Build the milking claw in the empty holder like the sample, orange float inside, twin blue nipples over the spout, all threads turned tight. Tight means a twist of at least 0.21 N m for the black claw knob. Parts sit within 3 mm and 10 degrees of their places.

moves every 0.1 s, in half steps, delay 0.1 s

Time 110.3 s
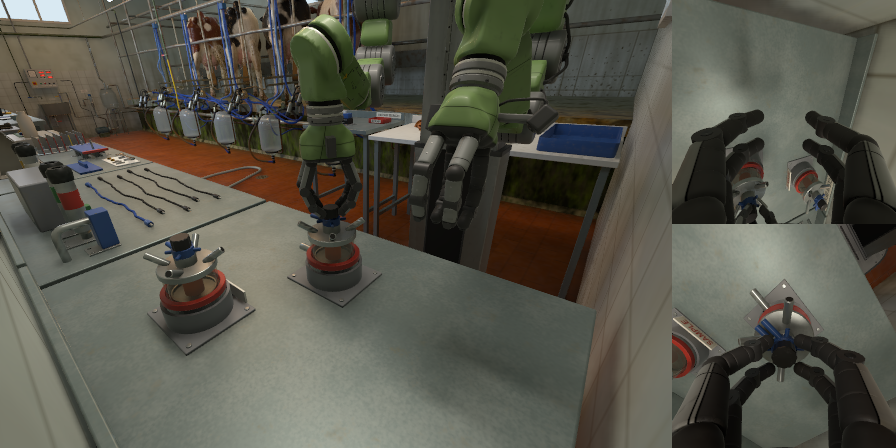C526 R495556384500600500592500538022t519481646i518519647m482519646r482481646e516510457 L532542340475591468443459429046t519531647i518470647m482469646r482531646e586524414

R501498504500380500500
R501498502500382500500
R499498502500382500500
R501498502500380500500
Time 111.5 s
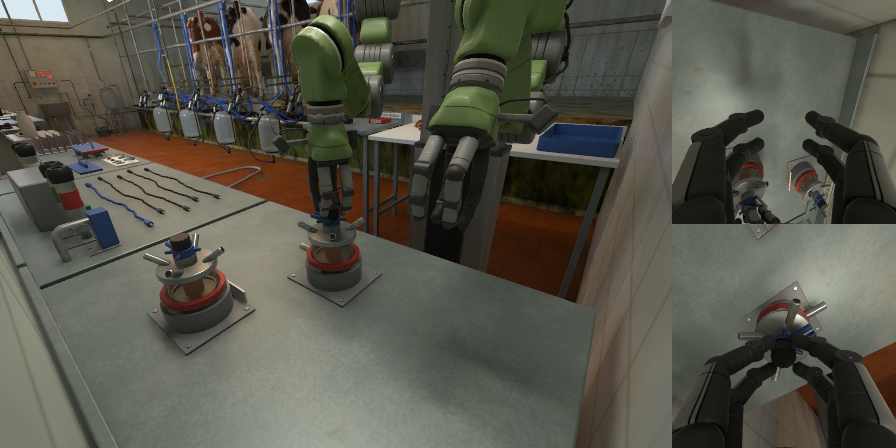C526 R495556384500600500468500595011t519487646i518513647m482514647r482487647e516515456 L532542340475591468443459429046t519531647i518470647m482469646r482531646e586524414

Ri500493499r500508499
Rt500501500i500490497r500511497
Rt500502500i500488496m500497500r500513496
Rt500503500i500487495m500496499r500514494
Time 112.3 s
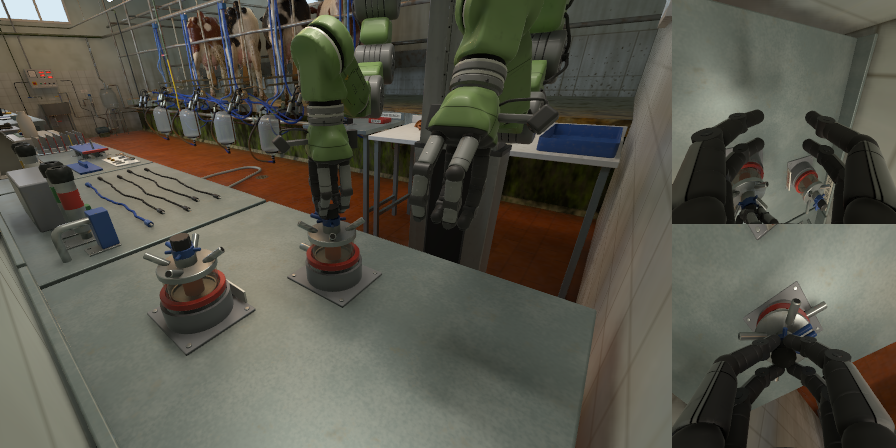C526 R495556384500600500468500595002t519489648i518507646m482510647r482493646e516515456 L532542340475591468443459429046t519531647i518470647m482469646r482531646e586524414

hold
R499498502500546500500
R499498502500590500500
R501498502498612501500t501500499i500499499m500500499r500501499
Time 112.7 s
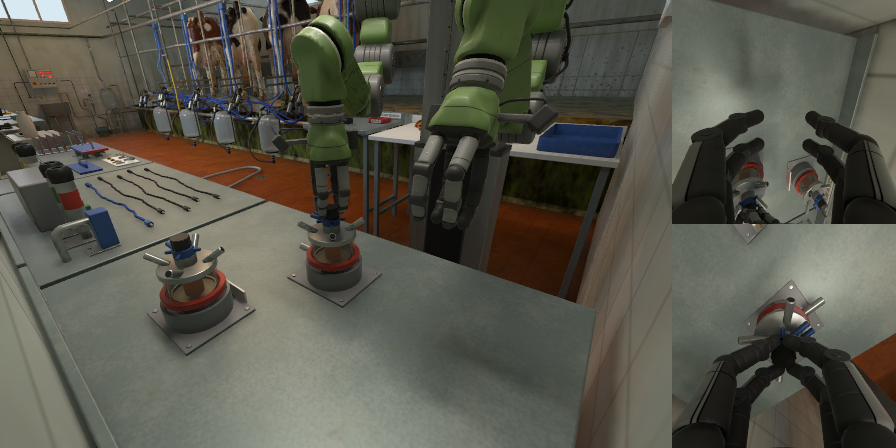C526 R495556384500600500498500600002t518488648i518507646m482510647r482493646e516514456 L532542340475591468443459429046t519531647i518470647m482469646r482531646e586524414

R501498504498612501500t501501498m500500498
R499498504500612500500i500498498r500503498
R499498502500614500500t500502498i500495497m500499498r500506497
R499498502500614500500t500503498i500493496r500508496
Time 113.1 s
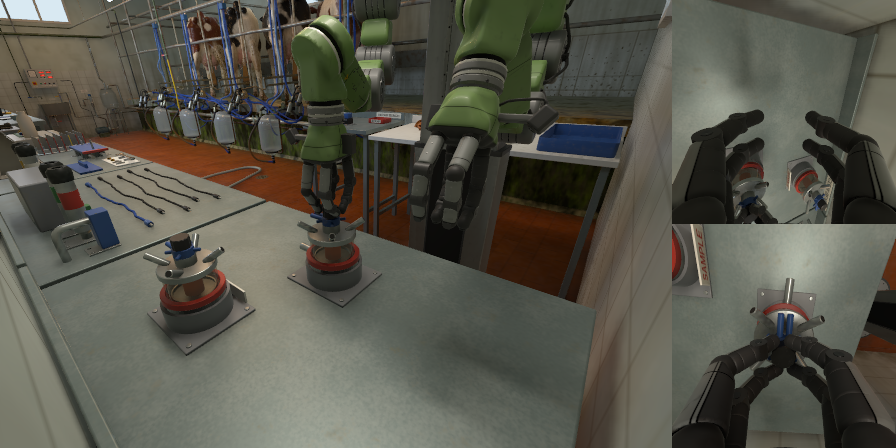C526 R495556384499600500572501570004t519489646i518508646m482511646r482492646e516510457 L532542340475591468443459429046t519531647i518470647m482469646r482531646e586524414

R501498504500614500500t499503499i500491495m500497499r500509495
R499498504500612500500
R501496504498612501500e500488500
R499496504498614501500
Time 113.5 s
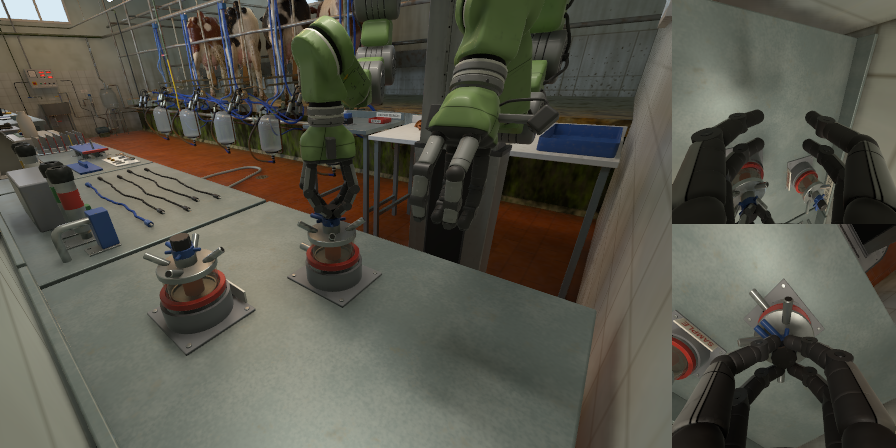C526 R495556384499600500600501496002t518489646i518508645m482511646r482493645e517507458 L532542340475591468443459429046t519531647i518470647m482469646r482531646e587524414

R501496504500614500500t500499502i500497501m500498501r500501501
R501496504499612498500t500498503i500496502m500497502r500502502
R501498504500612500500i500493501m500495501r500503502
R499500504500614500500i500491498m500494500r500506499
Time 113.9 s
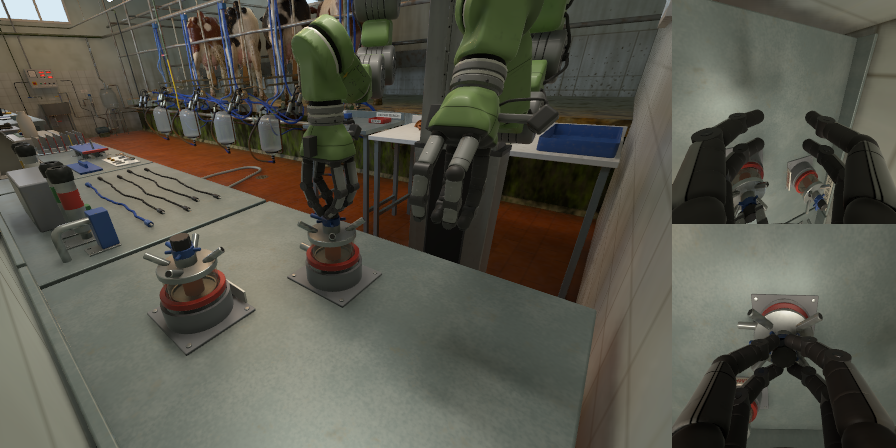C526 R495556384500600500565500424005t519488648i518508648m482510648r482492648e517503458 L532542340475591468443459429046t519531647i518470647m482469646r482531646e586524414

R499502504500614500500t500501499i500490495m500494498r500508496
R499502504500614500500t500502498i500493496m500495497r500507496e498490501
R500502506500612500500 L499498502
R500500506500612500500
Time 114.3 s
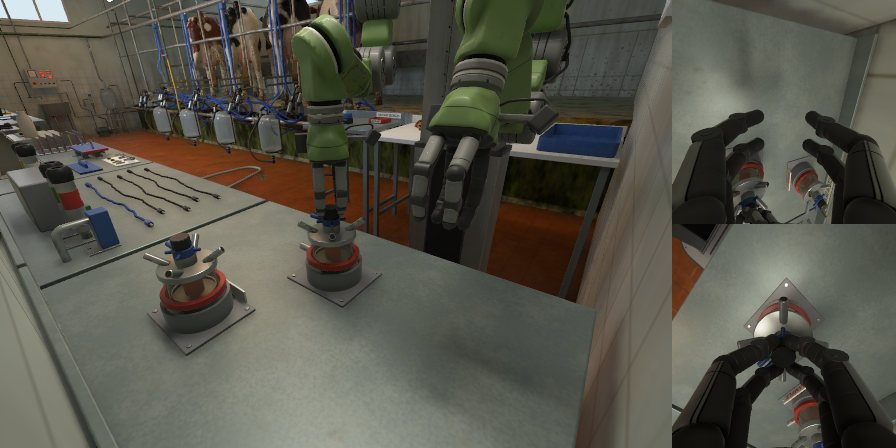C526 R495556384499600500489500401003t519488647i518507647m482509648r482492647e517500458 L532542340475591468443459429046t519531647i518470647m482469646r482531646e586524414

R500500506498614501500
R501500504498614501500
R501500504500614500500
R501500504500612500500e499488496
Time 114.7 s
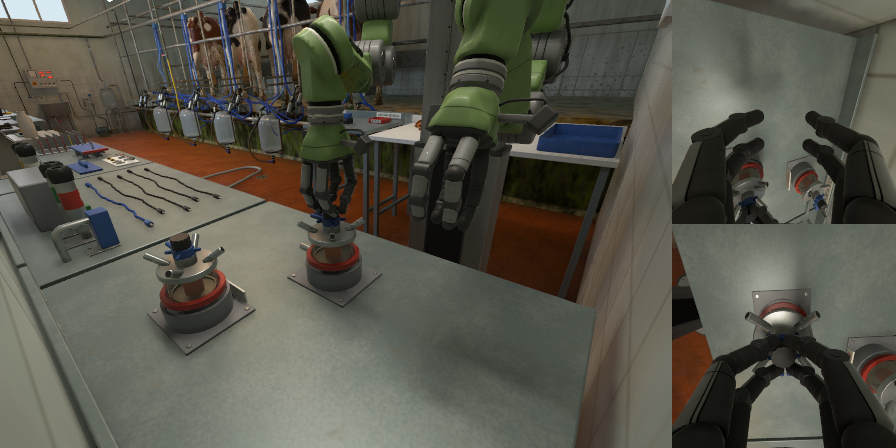C526 R495556384499600500414499448003t519488647i518507647m482509647r482492647e517495459 L532542340475591468443459429046t519531647i518470647m482469646r482531646e586524414

R501500504500612500500e499500498
R501500504500612500500
R501500504500614500500e498504499 Le498498499
R501500504498614501500
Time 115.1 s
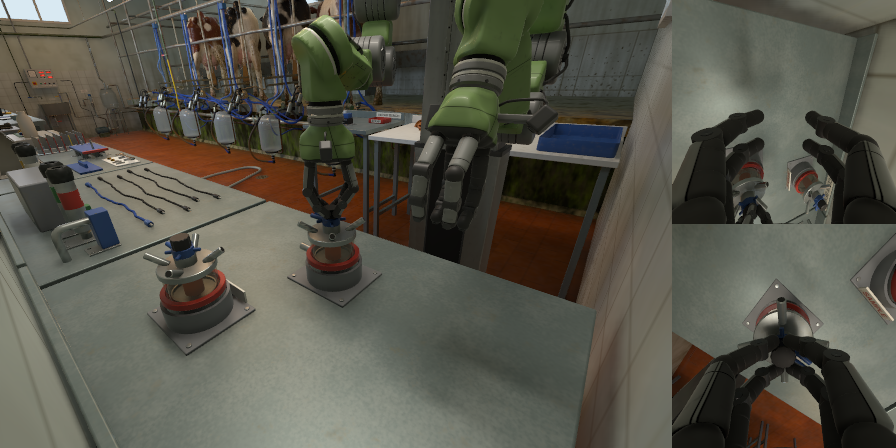C526 R495556384499600500401499517003t519488647i518507647m482509647r482492647e517495459 L531542340475591468443459429046t519531647i518470647m482469646r482531646e586524414

R501500504498606501500e500498500
R501500504500568500500
R501500504500526500500
hold
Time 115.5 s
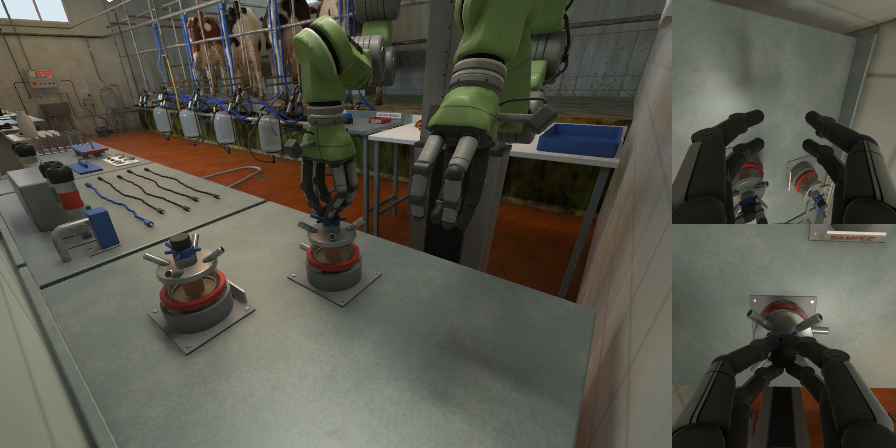C526 R495556384499600500422500562003t519488647i518507647m482509647r482492647e517494459 L531542340475591468443459429046t519531647i518470647m482469646r482531646e586524414

R501500502500500500500
hold
hold
Rt500501500i500499499m500501500r500501499
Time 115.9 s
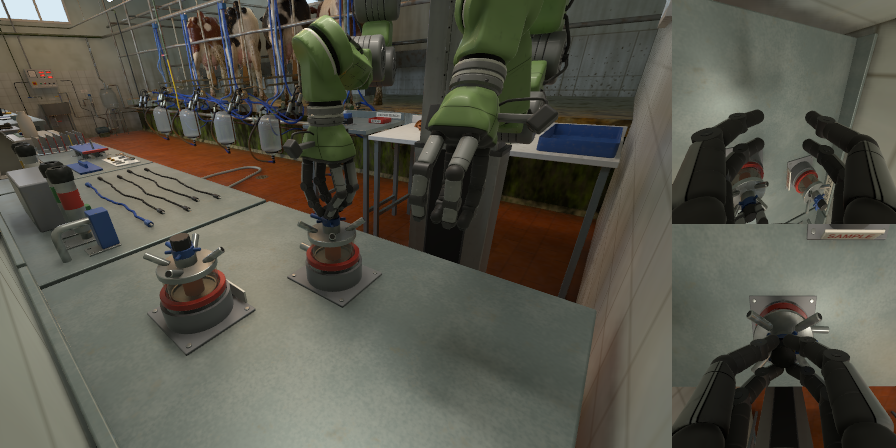C526 R495556384499600500422500562003t519488647i518507647m482509647r482492647e517494459 L532542340475591468443459429046t519531647i518470647m482469646r482531646e586524414

Rm500501500r500501500
Rt500499500i500501500r500499500
Rt500498500m500501500
Rt500497500i500501500m500502500r500498500
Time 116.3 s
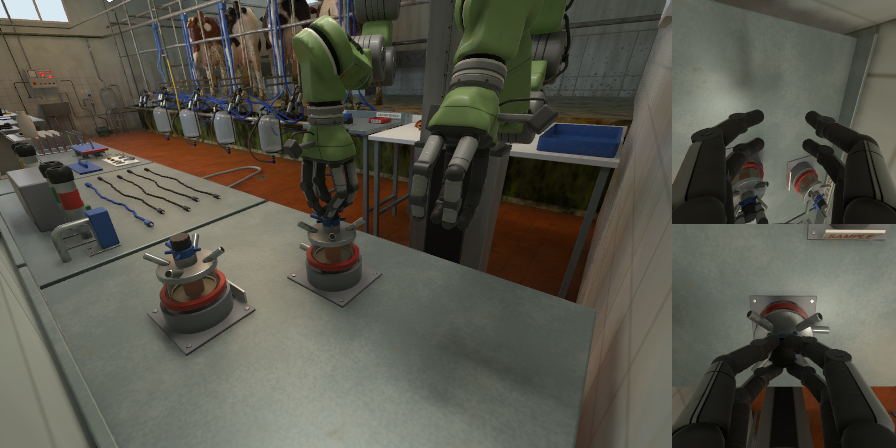C526 R495556384499600500422499562006t519486647i518509647m482510647r482490647e517494459 L532542340475591468443459429046t519531647i518470647m482469646r482531646e586524414

R501500504500492500500t500497500i500502500m500503500r500498500
R501500504500452500500t500495500i500507500m500507500r500493500
R501500502500408500500t500494500i500512500m500509500r500489500e499520498 Le499498498
R501498502500384500500t500497499i500512499m500506499r500490499
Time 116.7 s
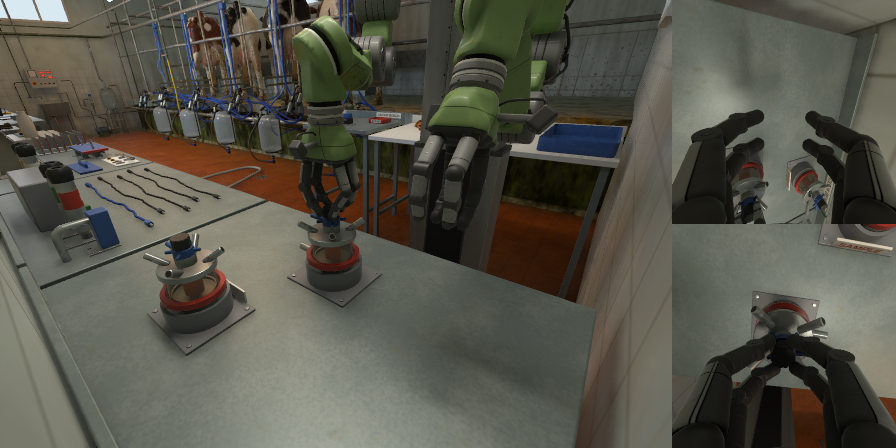C526 R495556384499600500406499533017t519481647i518515647m482516647r482484647e517496459 L531542340475591468443459429046t519531647i518470647m482469646r482531646e586524414

R501496502500378500500i500506499r500496499
R501498504500378500500i500501500
R501500504499378498500i500498500r500501500
R501498502500378500500
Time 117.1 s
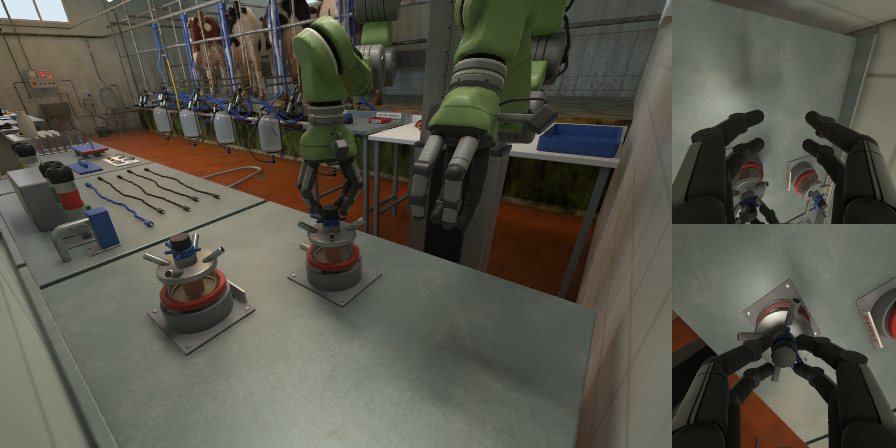C526 R495556384500600500414499449024t519481646i518520646m482519646r482480646e517500459 L532542340475591468443459429046t519531647i518470647m482469646r482531646e586524414

R501498502500378500500i500499500
R501498502500378500500
R499498502500378500500
R501498502500380500500
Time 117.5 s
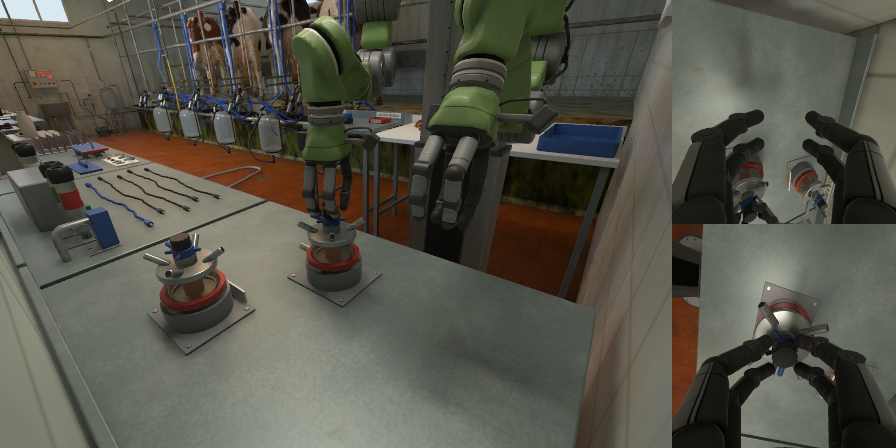C526 R495556384500600500485499401023t519481646i518519646m482519646r482481646e517503459 L532542340475591468443459429046t519531647i518470647m482469646r482531646e586524414

R501500502500380500500
R501500502500378500500
R499498504500378500500
R501498504500378500500
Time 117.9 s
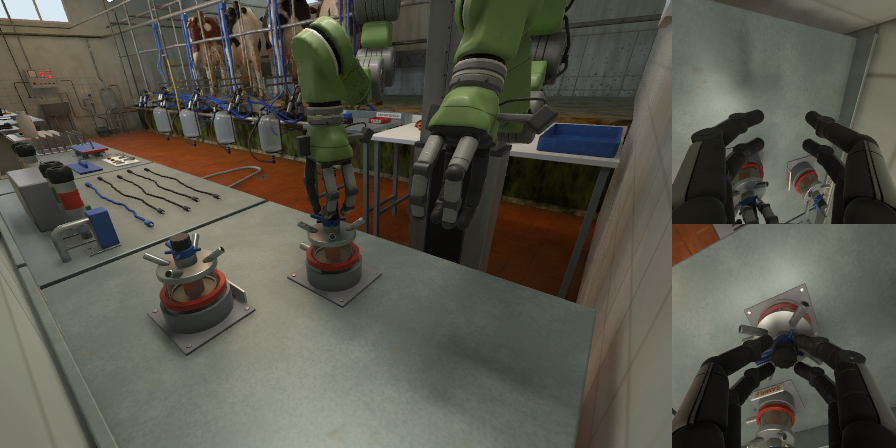C526 R495556384500600500566500425023t519481646i518519646m482519646r482481646e516507458 L532542340475591468443459429046t519531647i518470647m482469646r482531646e586524414

R501498502500378500500
R501498502500378500500
R501500502500378500500
R501500502500378500500
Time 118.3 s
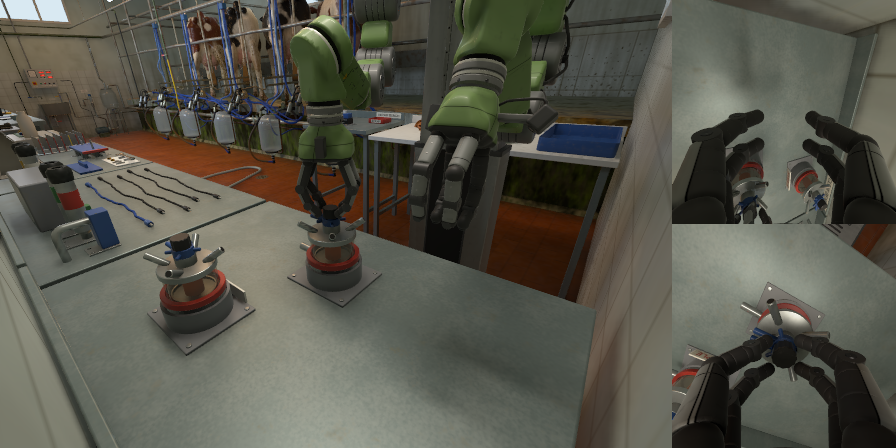C526 R495556384500600500600500503023t519481646i518519646m482519646r482481646e516510457 L532542340475591468443459429046t519531647i518470647m482469646r482531646e586524414

R501498502498380501500
R501498504498380501500
R501498504500378500500
R501498502500378500500
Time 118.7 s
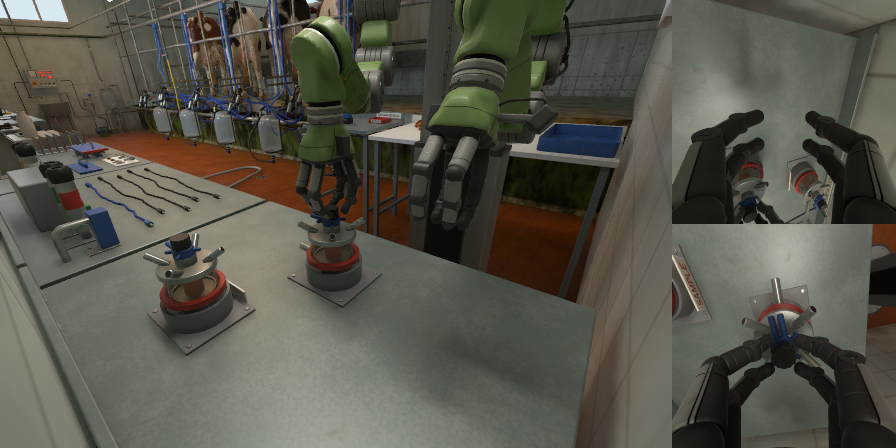C526 R495556384500600500561500579023t519481646i518519646m482519646r482481646e516513457 L532542340475591468443459429046t519531647i518470647m482469646r482531646e586524414

R501498502500378500500
R501500504498378501500
R501500504498386501500
R501500504500428500500
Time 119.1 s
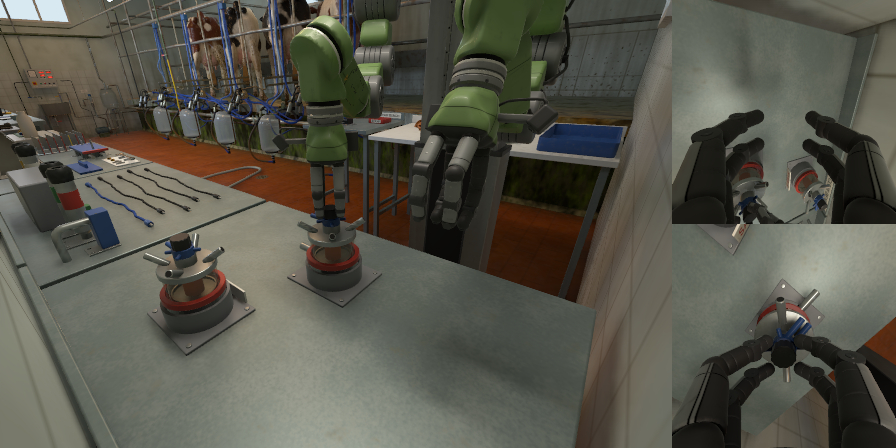C526 R495556384500600500480500598023t519481646i518519646m482519646r482481646e516516456 L532542340475591468443459429046t519531647i518470647m482469646r482531646e586524414

R501498502500472500500
hold
hold
Rt500508501i500492501m500492501r500508501
Rt500508500i500491500r500509500
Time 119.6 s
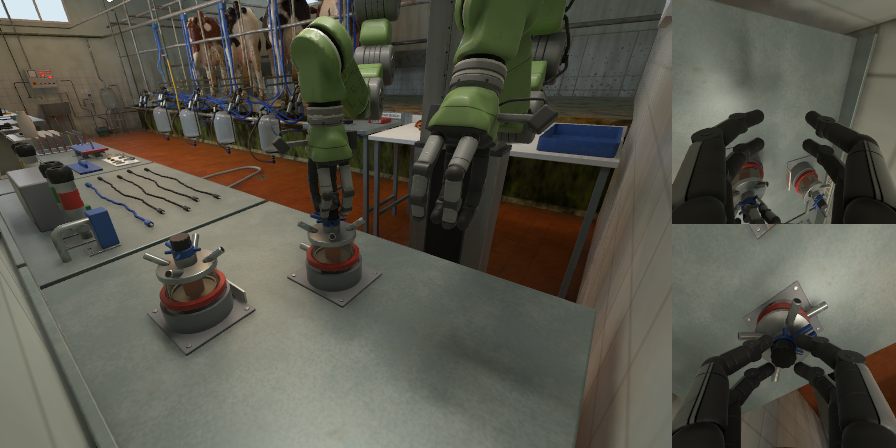C526 R495556384500600500468500595022t519481646i518519646m482519646r482481646e516516456 L532542340475591468443459429046t519531647i518470647m482469646r482531646e586524414

Ri500490499m500492500r500510499
Ri500492498r500508498
Rt499502500i500491498r500509498
Rt499503500i500488497m500497499r500511497
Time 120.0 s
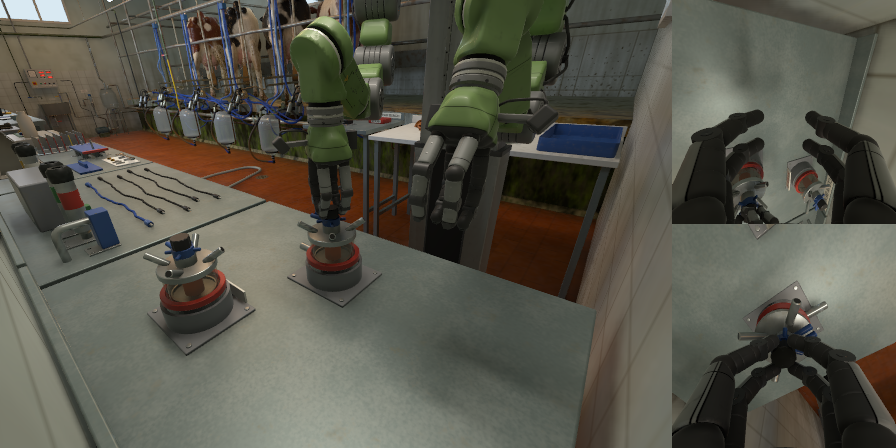C526 R495556384500600500468500595007t519488647i518511647m482511647r482489646e516516456 L532542340475591468443459429046t519531647i518470647m482469646r482531646e586524414

Rt499504500i500488497m500496499r500511497
Rt500505499i500486495m500495499r500512496
Rt500505498i500484493m500494498r500514495
Rt500505497i500485493m500493498r500515493
